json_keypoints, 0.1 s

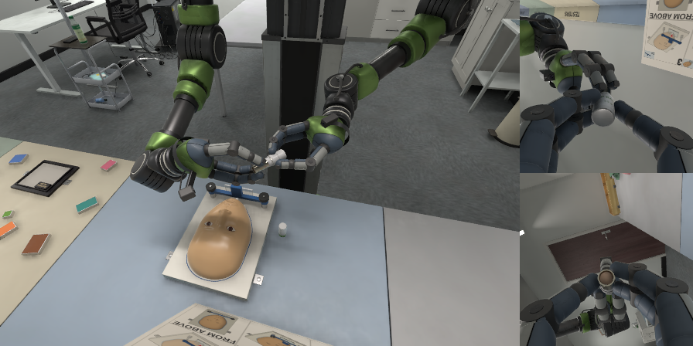R 424 6 1096, -15 99 -8, -17 -10 -98, 10, tips 0 -15 145, 12 12 147, -12 13 147. L 394 41 1098, 74 -67 -6, 65 74 -16, 10, tips 0 14 145, 12 -14 146, -12 -12 146. Base. Camera 736 121 1425, -65 -23 -72, -28 96 -5
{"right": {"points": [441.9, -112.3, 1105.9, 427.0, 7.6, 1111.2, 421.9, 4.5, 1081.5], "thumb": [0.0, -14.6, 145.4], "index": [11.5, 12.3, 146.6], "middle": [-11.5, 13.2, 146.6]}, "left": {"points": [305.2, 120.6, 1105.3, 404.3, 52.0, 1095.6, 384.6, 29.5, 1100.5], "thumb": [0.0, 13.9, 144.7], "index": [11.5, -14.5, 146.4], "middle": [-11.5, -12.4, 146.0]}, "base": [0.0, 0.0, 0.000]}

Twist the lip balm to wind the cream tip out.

{"right": {"points": [441.9, -112.1, 1105.9, 426.1, 7.3, 1106.2, 422.8, 5.2, 1086.6], "thumb": [0.0, -6.3, 141.7], "index": [11.5, 6.6, 143.9], "middle": [-11.5, 6.0, 144.3]}, "left": {"points": [305.3, 120.5, 1105.2, 401.0, 48.0, 1096.5, 388.0, 33.2, 1099.7], "thumb": [0.0, -1.6, 138.3], "index": [11.5, 1.1, 140.4], "middle": [-11.5, 1.2, 140.1]}, "base": [0.1, 0.1, 0.000]}
